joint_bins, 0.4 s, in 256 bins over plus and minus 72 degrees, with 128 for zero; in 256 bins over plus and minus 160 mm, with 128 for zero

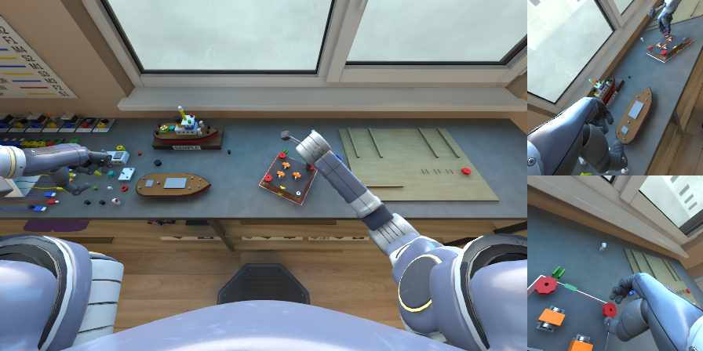R joints 35 38 -70 96 0 -98 73, 518 -185 60, 0 1 -100, 78 -62 0, 32, tips 15 23 124, 24 70 125, 7 70 125, -10 42 56, -22 42 51. L joints 102 64 -59 106 92 -94 -31, 345 421 232, 0 -1 -100, -88 48 0, 21, tips 17 -22 107, 17 -72 108, 6 -43 74, -10 -40 66, -21 -39 60. Torso joints 565. Base. Head 0 57. Camera 103 2 632, 54 0 -84, 0 -100 0

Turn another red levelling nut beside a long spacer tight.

164 136 113 132 181 175 38 91 128 128 128 128 129 128 128 128 128 128 126 133 128 127 131 128 128 128 128 128 128 128 55 128 128 128 128 128 128 128 128 128 128 128 128 128 128 128 128 128 128 128 128 128
